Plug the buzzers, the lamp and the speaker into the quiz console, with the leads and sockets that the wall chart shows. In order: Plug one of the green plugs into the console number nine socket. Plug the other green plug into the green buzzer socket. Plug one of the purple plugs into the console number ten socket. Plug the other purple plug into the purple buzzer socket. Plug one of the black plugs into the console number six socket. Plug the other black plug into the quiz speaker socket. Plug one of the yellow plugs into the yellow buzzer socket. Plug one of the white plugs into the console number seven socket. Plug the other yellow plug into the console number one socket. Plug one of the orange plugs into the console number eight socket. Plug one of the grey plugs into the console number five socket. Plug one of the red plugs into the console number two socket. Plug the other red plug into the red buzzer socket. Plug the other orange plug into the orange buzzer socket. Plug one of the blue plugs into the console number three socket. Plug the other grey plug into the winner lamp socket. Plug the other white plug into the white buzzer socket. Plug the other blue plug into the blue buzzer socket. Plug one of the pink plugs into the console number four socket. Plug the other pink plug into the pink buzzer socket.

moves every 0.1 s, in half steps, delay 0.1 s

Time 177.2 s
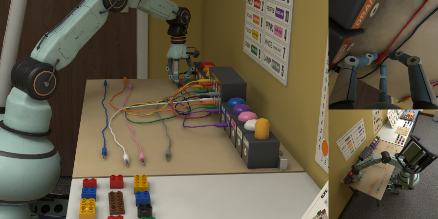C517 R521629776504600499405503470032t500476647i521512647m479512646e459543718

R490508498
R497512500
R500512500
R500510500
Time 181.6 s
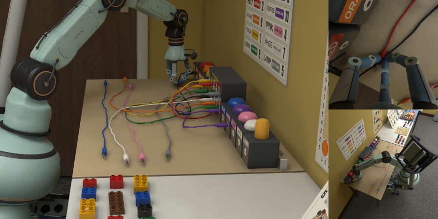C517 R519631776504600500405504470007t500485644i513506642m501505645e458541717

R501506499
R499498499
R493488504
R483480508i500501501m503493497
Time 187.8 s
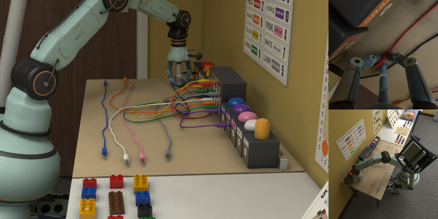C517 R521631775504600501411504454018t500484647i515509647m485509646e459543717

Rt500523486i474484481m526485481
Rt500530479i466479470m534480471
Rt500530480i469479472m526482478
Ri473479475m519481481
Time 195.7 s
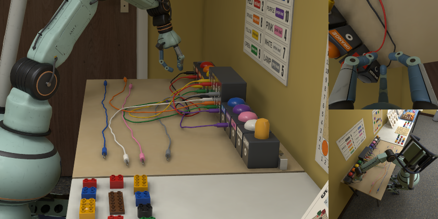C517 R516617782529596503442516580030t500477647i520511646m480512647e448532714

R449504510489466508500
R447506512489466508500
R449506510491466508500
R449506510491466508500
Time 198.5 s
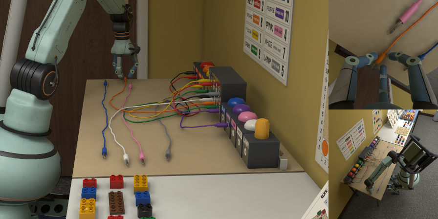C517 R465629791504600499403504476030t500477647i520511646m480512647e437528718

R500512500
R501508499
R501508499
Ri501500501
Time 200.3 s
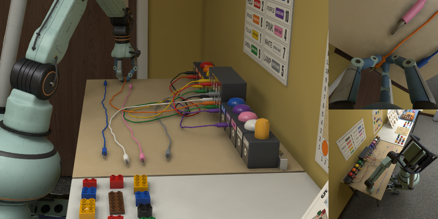C517 R465632791504600500403504477008t500488645i509509644m496509642e438529718

hold
R506490494
R513476490
R521464488501512501500t500527483i473480476m520481480
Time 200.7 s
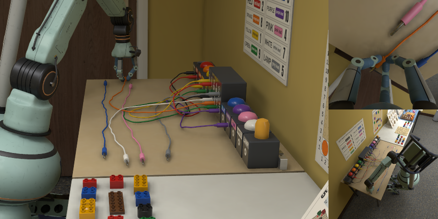C517 R466630790504600500403504476008t500488645i509509644m497509642e438529718

R527460485501524501500t500521487i479484483m514484487
R536460482500532500500t500521488i479484484m513485488
R539464480500536500500
R542470477501538501500m514485487
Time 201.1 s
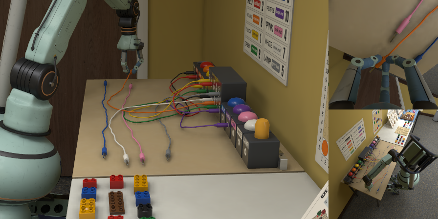C517 R472622787503600500400503495008t500487646i509509644m496509642e438527714

R544472474501538501500
R546480473500538503500
R547486471499538501500
R549492470500538500500
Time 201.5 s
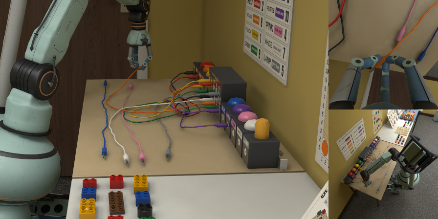C517 R482617781501600500403501524008t500487646i509509644m496509642e440526710

R547494469500538500500
R547494469500538500500
R549496470500538500500
R549496470499538501500
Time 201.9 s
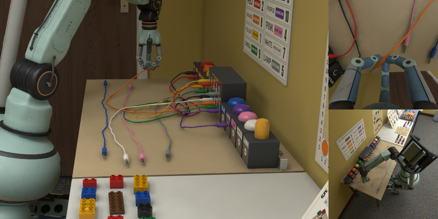C517 R493615774501600500414501551008t500487646i509509644m496509642e443526708

R550496469499538501500
R552498470500538500500
R553502471500538500500
R550508474500536500500
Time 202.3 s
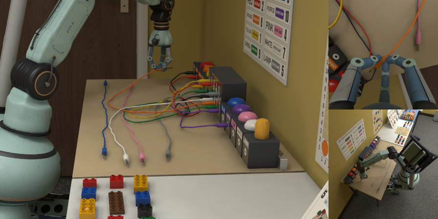C517 R504615768500600499432500573008t500487646i509509644m496509642e447528707

R553514477500538500500
R553518480499538501500
R551522484499538501500
R546524487500532500500
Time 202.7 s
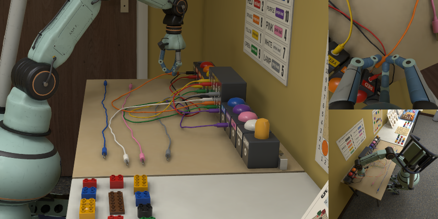C517 R514618763498600499452500588008t500487646i509509644m496509642e453532708

R540524490500526500500
R530522494500516500500
R524518496
hold
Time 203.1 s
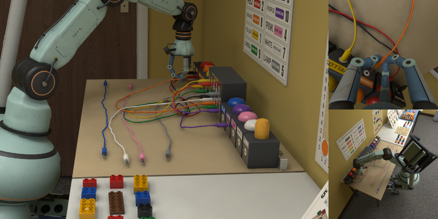C517 R523623761497600499470500595008t500487646i509509644m496509642e458537710

hold
R500500500
hold
hold
R506504500500502500500
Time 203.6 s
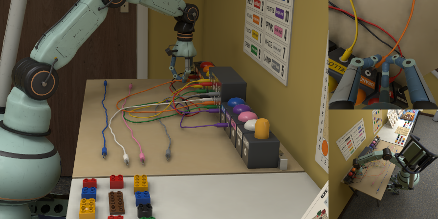C517 R524624761498600499470500595008t500487646i509509644m496509642e459538710

R513506502501504499500
R517504503
R516500502
R510500502
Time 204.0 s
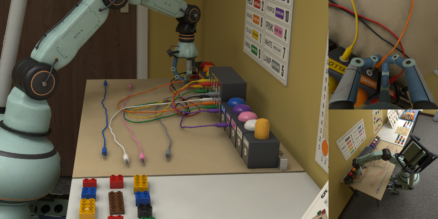C517 R526625762498600500472499596008t500487646i509509644m496509642e461540711

hold
hold
hold
R508500500
R514500500
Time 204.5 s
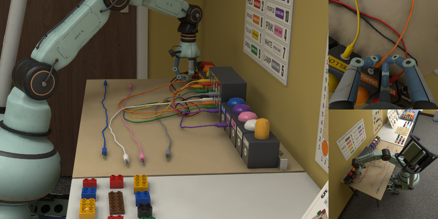C517 R527625762498600500472499596008t500487646i509509644m496509642e462540711

R517502500502500493500
R518500502502500484500
R518496502502500476500t500525485i475482480m517483484
R516498502502500473500t500527482i472480476m520481480
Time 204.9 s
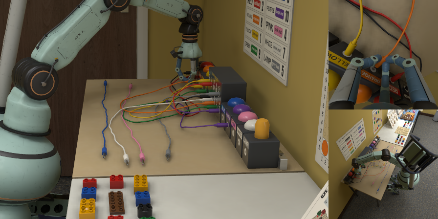C517 R531625762503600501471500596008t500487646i509509644m497509642e462541711

R516498502502500470500t500530480i469479472m522479477
R518500502504500469500
R518498502503500472500
R518498502502500479500
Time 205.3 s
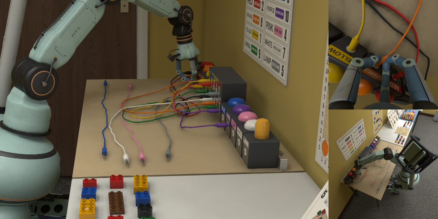C517 R533625762522597502472505596008t500487646i510509644m498509642e456535709

R507498502502500487500
R499498501
R499498501
R500498500
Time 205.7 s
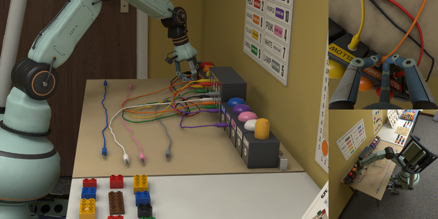C517 R533625762531595503473506596007t500487646i509509644m498509642e454532708

hold
hold
R500498500t500527482i473481477m520484480
R499498501500498497500t500513491i487489490m507492492
R496498501500498494500t500496499i504499500m490502502
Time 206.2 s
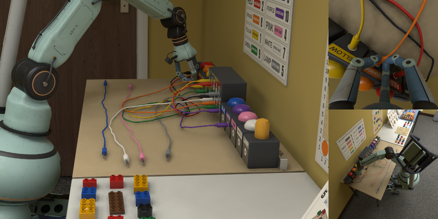C517 R533625762532595503473506596008t500487646i509509644m498509642e453532708

R494500503t500490501i511503503m484506505
R494500503502500496500t500489501i513503503m485505505
R494498503502500496500t500490501i514504503m488502503
R489486500500500497500t500497500i505502501
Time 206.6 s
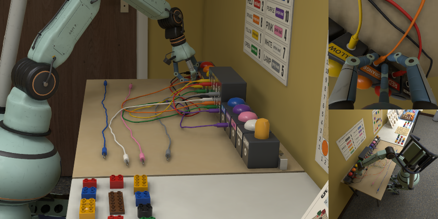C517 R532625763535594504472507596027t500477647i518511646m484513646e452531707

R480474500499498499500
R467468501494488503500t500502500i498499500
R456468503491478505500
R443476507489472505500
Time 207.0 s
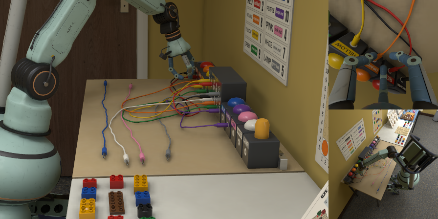C517 R527619763534594504466509594032t500476647i521512647m480512646e448528705

R433484508487468507500
R430492511487466510500
R430500511487466510500
R432504513489466508500
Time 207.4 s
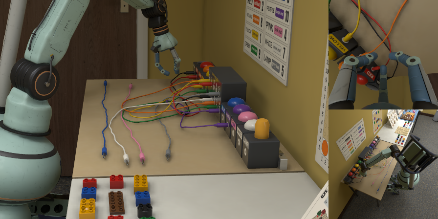C517 R512616765529596503444515582031t500476647i520512647m480512646e442524703

R432506513491466508500
R429506513491464508500
R429506513490464510500
R432504513490466510500
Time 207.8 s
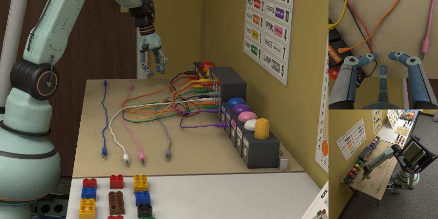C517 R497618767523597502424517563031t500476647i520511647m480512646e438521701

R430504511491466508500
R430504511493464507500
R430506511493464510500
R430506511493466510500
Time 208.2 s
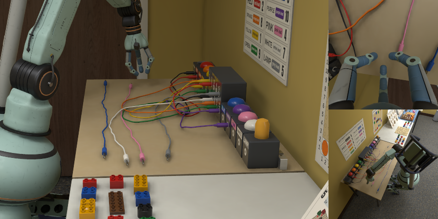C517 R482618770518598501409516540031t500476647i520511647m480512646e434519700

R430506511494466508500
R430504511494464508500
R430504511496464510500
R429506513496464510500
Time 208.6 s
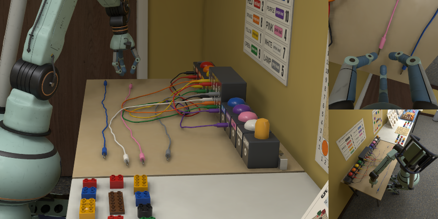C517 R466620772512599500402512514031t500476647i520511647m480512646e432518700

R432506513496464510500
R440504510497468508500
R450504509497474508500
R464502506498482507500
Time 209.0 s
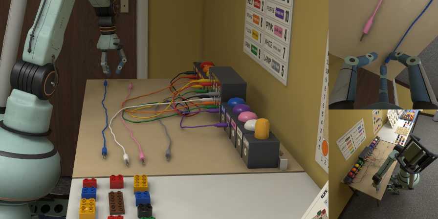C517 R452621774506600500401506488031t500476647i520511647m480512646e430518700

R479502504498490504500
R490502501
R496500501500498500500
R500500500
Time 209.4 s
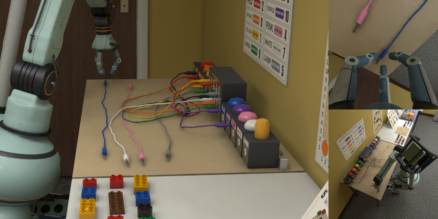C517 R448621775504600499402503482031t500476647i520511647m480512646e429518701

hold
hold
hold
R497510500
R493522498
